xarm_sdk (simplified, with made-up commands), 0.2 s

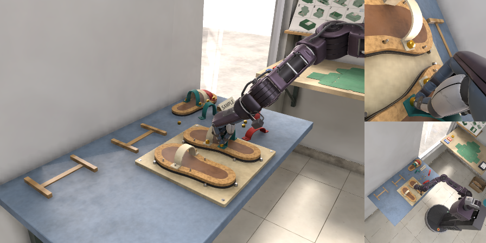R 604 -2 51, 8 -20 -98, 97 25 2, 0, tips 12 34 104, 14 42 105, 5 37 60, -9 34 53, -18 33 48. Base. Camera 339 784 513, 41 -80 -44, -89 -46 2
arm.set_servo_cartesian([604.3, -1.5, 51.1, 178.6, 12.1, 104.2])
arm.set_gripper_position(0)
arm.move_thumb(11.5, 34.5, 104.2)
arm.move_index(14.0, 42.4, 105.2)
arm.move_middle(5.1, 36.5, 59.5)
arm.move_ring(-8.5, 34.0, 53.2)
arm.move_little(-17.5, 32.6, 48.0)
base.move(0.0, 0.0, 0.0)

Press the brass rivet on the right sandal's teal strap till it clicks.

arm.set_servo_cartesian([603.4, -5.1, 34.8, 179.1, 12.2, 104.2])
arm.move_thumb(13.5, 41.5, 102.2)
arm.move_index(15.0, 34.2, 102.2)
arm.move_middle(5.0, 36.5, 59.1)
arm.move_ring(-8.1, 34.1, 51.9)
arm.move_little(-17.7, 32.9, 46.7)
base.move(0.0, 0.1, 0.0)
